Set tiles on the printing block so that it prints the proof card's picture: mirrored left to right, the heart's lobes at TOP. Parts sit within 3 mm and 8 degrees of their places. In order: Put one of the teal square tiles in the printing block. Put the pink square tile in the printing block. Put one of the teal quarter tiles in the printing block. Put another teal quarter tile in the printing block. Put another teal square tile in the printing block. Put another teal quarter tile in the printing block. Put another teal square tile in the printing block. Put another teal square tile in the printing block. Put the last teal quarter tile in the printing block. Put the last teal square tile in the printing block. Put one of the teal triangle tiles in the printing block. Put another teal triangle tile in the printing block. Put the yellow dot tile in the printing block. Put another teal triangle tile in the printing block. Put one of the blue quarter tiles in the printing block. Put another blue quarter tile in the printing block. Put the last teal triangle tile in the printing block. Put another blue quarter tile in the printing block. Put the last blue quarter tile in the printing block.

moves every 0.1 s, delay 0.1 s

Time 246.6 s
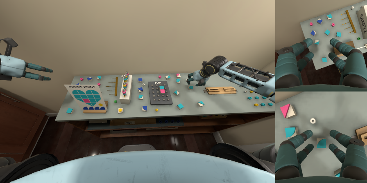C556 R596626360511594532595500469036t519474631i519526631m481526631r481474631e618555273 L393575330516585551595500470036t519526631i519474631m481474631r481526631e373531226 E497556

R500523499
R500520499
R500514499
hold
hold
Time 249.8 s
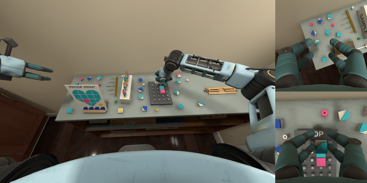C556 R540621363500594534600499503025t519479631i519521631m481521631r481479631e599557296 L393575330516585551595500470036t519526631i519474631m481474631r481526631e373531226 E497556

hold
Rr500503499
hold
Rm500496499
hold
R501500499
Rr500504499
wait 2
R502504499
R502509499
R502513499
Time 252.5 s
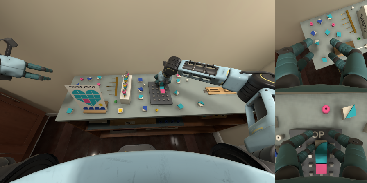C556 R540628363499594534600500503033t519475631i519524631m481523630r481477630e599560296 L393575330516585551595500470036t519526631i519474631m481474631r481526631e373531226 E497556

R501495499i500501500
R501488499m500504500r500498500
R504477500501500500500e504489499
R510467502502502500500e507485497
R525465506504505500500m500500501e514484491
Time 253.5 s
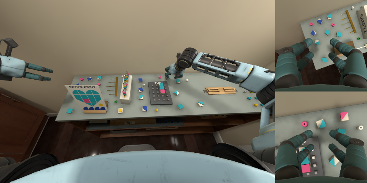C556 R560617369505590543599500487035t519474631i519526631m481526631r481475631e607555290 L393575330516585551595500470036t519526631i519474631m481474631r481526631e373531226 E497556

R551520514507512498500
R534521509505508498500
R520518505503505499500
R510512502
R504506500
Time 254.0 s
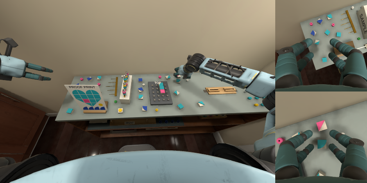C556 R576624374513587548597500474035t519474631i519526631m481526631r481475631e610557285 L393575330516585551595500470036t519526631i519474631m481474631r481526631e373531226 E497556

hold
hold
hold
R501504499
R501509499
R501517499
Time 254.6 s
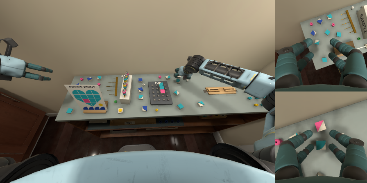C556 R577625374513587548596500473035t519474631i519526631m481526631r481475631e610558285 L393575330516585551595500470036t519526631i519474631m481474631r481526631e373531226 E497556

R501522499
R500523499
R500520499
R500514499
hold
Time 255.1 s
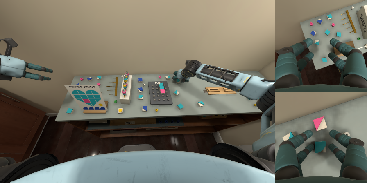C556 R577633374513587548596500473035t519474631i519526631m481526631r481475631e609560286 L393575330516585551595500470036t519526631i519474631m481474631r481526631e373531226 E497556

hold
hold
hold
Rt500505500i500495500m500495499r500504500
hold
Rr500504500
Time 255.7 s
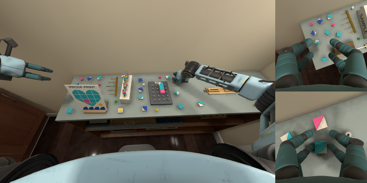C556 R577634374513587548596500473031t519477631i519524631m481524631r481476631e609561286 L393575330516585551595500470036t519526631i519474631m481474631r481526631e373531226 E497556

Rt500506498i500490497m500489497r500510497
R501498499t500514495i500479492m500477492r500522492
R501492499t500516494i500475489m500473489r500526489
R500482499t500495502i500507503m500501501r500500501
R497469498500497500500m500502501e506487496
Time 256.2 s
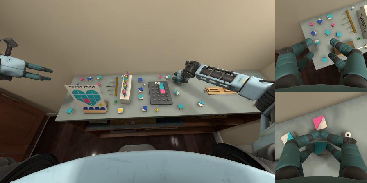C556 R577633374513587548596500473000t519491627i519504625m481519630r481480630e609561286 L393575330516585551595500470036t519526631i519474631m481474631r481526631e373531226 E497556

R492459497500491500500i500516506m500502501r500500501e508484494
R480458494500477500500e510483491
R467463490500463500500e509486491
R457472487500451500500m500499500e508490491
R451480486500445500500r500502500e505494494
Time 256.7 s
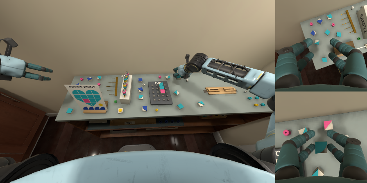C556 R570620372502587550600500497024t519480631i519520631m481522632r481478632e612556284 L393575330516585551595500470036t519526631i519474631m481474631r481526631e373531226 E497556

R449486485500442500500e500495501
R448490484500441501500m500498499
R448493483500440501500
R448496483501440501500r500502499
R449499482500440501500m500498499
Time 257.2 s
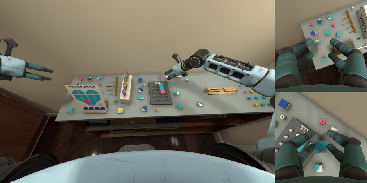C556 R551615367468587537575499566025t519479631i519520631m481522631r481479632e612554284 L393575330516585551595500470036t519526631i519474631m481474631r481526631e373531226 E497556

R450502482500441502500
R455507483500447502500m500497499
R462510485500454502500
R472513488500465501500
R481515491500476501500
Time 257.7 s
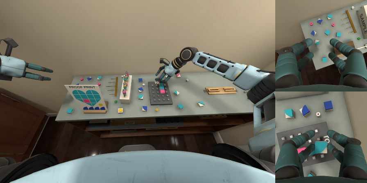C556 R533617360451587507514500599025t519479631i519520631m481522631r481479631e604558292 L393575330516585551595500470036t519526631i519474631m481474631r481526631e373531226 E497556

R489512494500486500500r500503499
Rm500497500
hold
R500500499501499500500
hold
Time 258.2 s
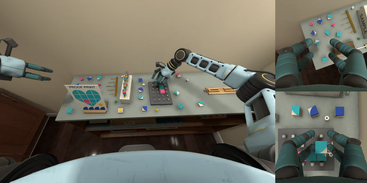C556 R529621358450587498497500600025t519479631i519520631m481522631r481479631e599561296 L393575330516585551595500470036t519526631i519474631m481474631r481526631e373531226 E497556

Rm500496499
R501500499
R500504499
R500509499e498501501
R500512499r500503499e497502502
R501514499
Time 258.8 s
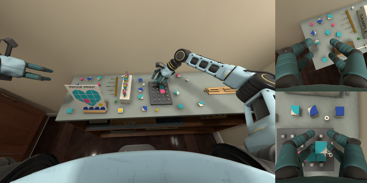C556 R529622358450587499497500600025t519479631i519520631m481521631r481479631e599561296 L393575330516585551595500470036t519526631i519474631m481474631r481526631e373531226 E497556

R502512499m500496499
R502510499
R502508499
R501507499r500504499
R501505499
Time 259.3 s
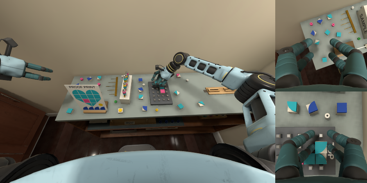C556 R529626358450587499497500600025t519479631i519520631m481521631r481479631e598562296 L393575330516585551595500470036t519526631i519474631m481474631r481526631e373531226 E497556

hold
hold
hold
hold
Rt500495500i500506500m500501499r500498500
Rm500502499r500497500
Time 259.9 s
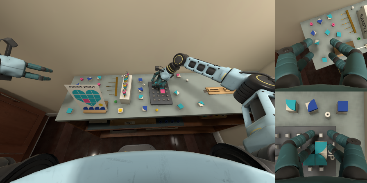C556 R529628358450587499497500600025t519479631i519521631m481521631r481479631e598563296 L393575330516585551595500470036t519526631i519474631m481474631r481526631e373531226 E497556

Rm500503499r500497500
Rt500498500i500502500m500503500r500497500
Rm500503501
Rr500497500
R501495499r500497500
R501487499m500501500r500497500
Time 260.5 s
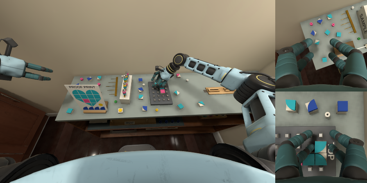C556 R529628358450587499497500600036t519474631i519526631m481525631r481476631e598563296 L393575330516585551595500470036t519526631i519474631m481474631r481526631e373531226 E497556

R503476495500499500500r500497500
R508466489501497500500r500499500
R519464476503493501500
R534469459506487501500r500501500
R546480443507482501500
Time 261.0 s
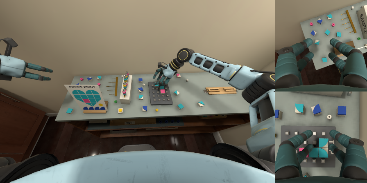C556 R532618355450587499493498600036t519474631i519526631m481526631r481473631e602560294 L393575330516585550595500470036t519526631i519474631m481474631r481526631e374531226 E497556

R554490433508478502500e548486440
R558500429509477502500
R558508428509476503500
R554515433508478503500
R546520442506480503500
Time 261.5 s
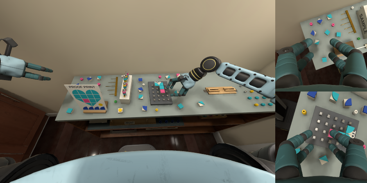C556 R554616328449586495464484592036t519474631i519526631m481526631r481474631e621554267 L393575330516585551595500470036t519526631i519474631m481474631r481526631e373531226 E497556

R536523456504485502500
R525523469502489502500
R515520481
R508513490
hold
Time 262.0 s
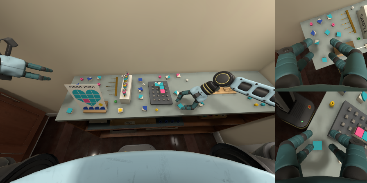C556 R563624317447585491452479585036t519474631i519526631m481526631r481474631e624552257 L393575330516585551595500470036t519526631i519474631m481474631r481526631e373531227 E497556

hold
hold
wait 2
R500504499
R500509499501500500500
R500516499
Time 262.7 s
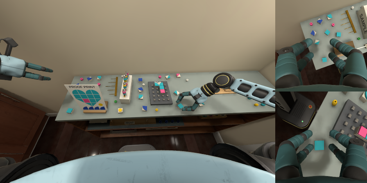C556 R564625316448585491452479585036t519474631i519526631m481526631r481474631e624552256 L393575330516585551595500470036t519526631i519474631m481474631r481526631e373531226 E497556

R500520499
R500521499
R500519499
R500513500
hold
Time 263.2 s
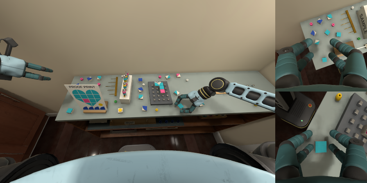C556 R564632316447585491452479585036t519474631i519526631m481526631r481474631e624554258 L393575330516585551595500470036t519526631i519474631m481474631r481526631e373531226 E497556

R500503499
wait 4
Rr500499501
hold
hold
Rt500505500i500495500m500495500r500504500
R499501499r500505500
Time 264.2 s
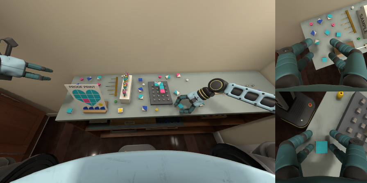C556 R564634316448585491452479585036t519474631i519526631m481526631r481475631e624554259 L393575330516585551595500470036t519526631i519474631m481474631r481526631e373531227 E497556

Rt500501500i500498500m500498500r500502500
Rt500507498i500487497m500488497r500513497
R500496499t500515495i500477491m500477491r500523491
R500489499t500518493i500473488m500472488r500528488
R499477501500501500500t500495502i500508502m500500501r500499500
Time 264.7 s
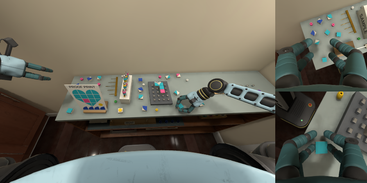C556 R564633316448585491452479585004t519488628i519508627m481520631r481480631e623554259 L393575330516585551595500470036t519526631i519474631m481474631r481526631e373531226 E497556

R496464503500502500500m500501501r500499501
R487458512500505500500
R472458526500511500500
R457465539500516500500
R447473549500521501500e486509543
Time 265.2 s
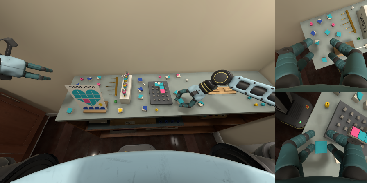C556 R559621321448585495458479588024t519479631i519520631m481522632r481478632e624552258 L393575330516585551595500470036t519526631i519474631m481474631r481526631e373531227 E497556

R441483553500523501500r500502499e481509550
R439490555500524501500m500498499
R443499552501523501500
R450506546501520500500r500502499
R461512536501516500500m500498499
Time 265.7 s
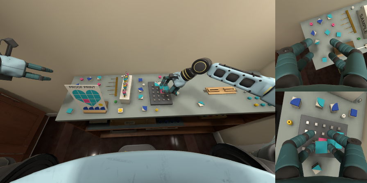C556 R536616343448585510487480597025t519479631i519521631m481522631r481478631e614557280 L393575330516585551595500470036t519526631i519474631m481474631r481526631e373531226 E497556

R473516524501511500500r500503499
R484516514501507501500
Rm500497500r500503500
hold
hold
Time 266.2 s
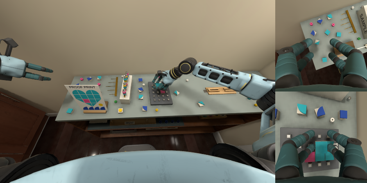C556 R529621349449585516497480598025t519479631i519521631m481522631r481478631e609560286 L393575330516585551595500470036t519526631i519474631m481474631r481526631e373531226 E497556

hold
Rm500497499r500504499
hold
R501502499
R501506499m500497499
R501510499
R501512499
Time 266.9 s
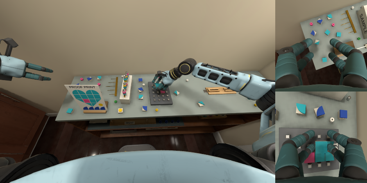C556 R529622350449585516497479598025t519479631i519521631m481521631r481479631e609560286 L393575330516585551595500470036t519526631i519474631m481474631r481526631e373531226 E497556

R501512499
R502510500r500504499
R502507500m500496499
hold
Rr500505498
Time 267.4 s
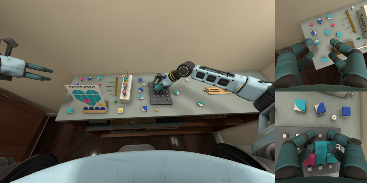C556 R529626350449585516497479598025t519479631i519521631m481521631r481479631e609562286 L393575330516585551595500470036t519526631i519474631m481474631r481526631e373531226 E497556

hold
hold
hold
Rt500495500i500505500m500502499r500499499
Rm500503499r500498499
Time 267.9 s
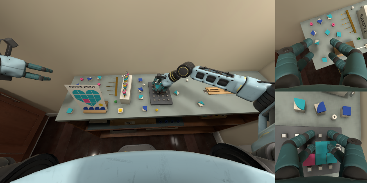C556 R529626350449585516497479598025t519479631i519521631m481521631r481479631e609562286 L393575330516585551595500470036t519526631i519474631m481474631r481526631e373531226 E497556

Rm500503499r500497499
Rm500503500r500497500
Ri500501500r500497501
hold
Rm500501501
hold
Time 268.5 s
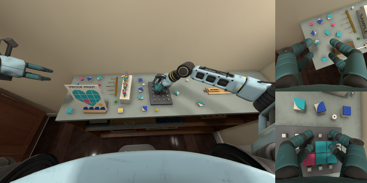C556 R529626350449585516497479598035t519474631i519526631m481526631r481475631e609562286 L393575330516585551595500470036t519526631i519474631m481474631r481526631e373531226 E497556

hold
R500492499
R499485499
R495475496500501499500
R486470492500502497500e499487505
R470473484500503495500e491486514
R453482476500505492500
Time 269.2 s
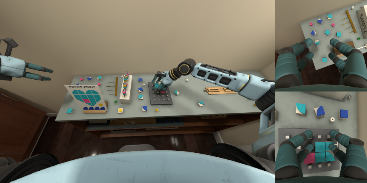C556 R528621349450585517498479598035t519474631i519526631m481526631r481474631e609560287 L393575330516585551595500470036t519526631i519474631m481474631r481526631e373531226 E497556

R441495470500506490500
R437505468501506490500
R443514471501506491500
R454519476501505493500
R468520483
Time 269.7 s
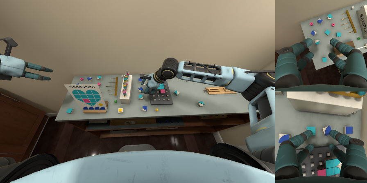C556 R508618340462590520502479598035t519474631i519526631m481526631r481474631e598558297 L393575330516585551595500470036t519526631i519474631m481474631r481526631e374531226 E497556

R481519488500502498500
R491513493500501499500
R496508496
R499503498
hold
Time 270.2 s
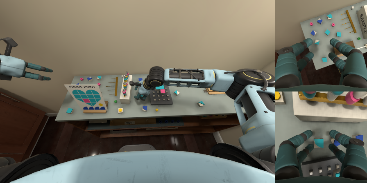C556 R500625335467592521504479598035t519474631i519526631m481526631r481474631e591562302 L393575330516585551595500470036t519526631i519474631m481474631r481526631e373531226 E497556

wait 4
R502499499
hold
hold
hold
R502503500
R502509500500501500500
R502516500
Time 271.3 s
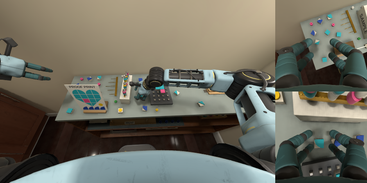C556 R500626335467592521504479598035t519474631i519526631m481526631r481474631e591562302 L393575330516585551595500470036t519526631i519474631m481474631r481526631e374531226 E497556

R502521500
R502522499
R502519499
R501513499e498503500
hold
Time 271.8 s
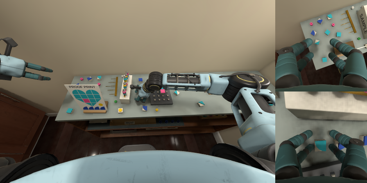C556 R500633335467592521505479598035t519474631i519526631m481526631r481474631e590565301 L393575330516585551595500470036t519526631i519474631m481474631r481526631e373531226 E497556

hold
hold
hold
Rt500505500i500495500m500495500r500505500
hold
Rt500504499i500495499m500494498r500505499
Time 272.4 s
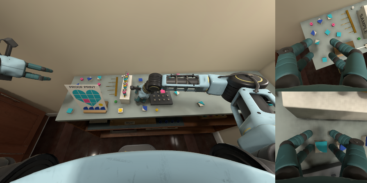C556 R500634336467592521505479598031t519477631i519524631m481524631r481476631e589566301 L393575330516585551595500470036t519526631i519474631m481474631r481526631e374531226 E497556

Rt500512496i500482494m500481493r500519494
R501498499t500519493i500472488m500471487r500529488
R501492499t500515494i500477490m500474489r500526489
R501483499t500491503i500512504m500501501r500499500
R504471500500497500500r500499501
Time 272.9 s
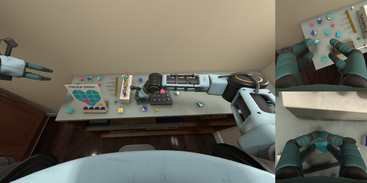C556 R500634336467592521505479598000t519492626i519503624m481520630r481480631e589565301 L393575330516585551595500470036t519526631i519474631m481474631r481526631e374531226 E497556

R508462502500493500500t500489504i500516506m500501501r500499501
R521459507500480500500
R534463512500467500500
R545471516500456500500
R550478519500450500500r500502499
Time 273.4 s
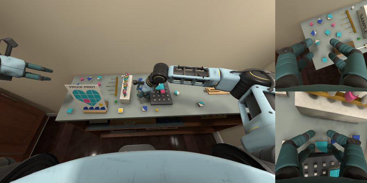C556 R505622337464592516489479597024t519479631i519520631m481522631r481478632e595559300 L393575330516585551595500470036t519526631i519474631m481474631r481526631e374531226 E497556

R553484520500447501500
R554489521499446501500m500498500r500502499
R555493522499446501500r500502500e495498504
R555496522499447501500r500502500e487497511
R555500523500447501500
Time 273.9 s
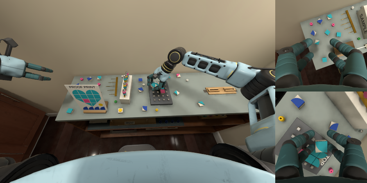C556 R524616345463592490431479570025t519479631i519520631m481522632r481478631e599557297 L393575330516585551595500470036t519526631i519474631m481474631r481526631e373531226 E497556

R554504523500448500500m500498499r500503499
R549508521500453500500m500497499
R542512517500460499500
R531515512500471499500
R521516508500480499500
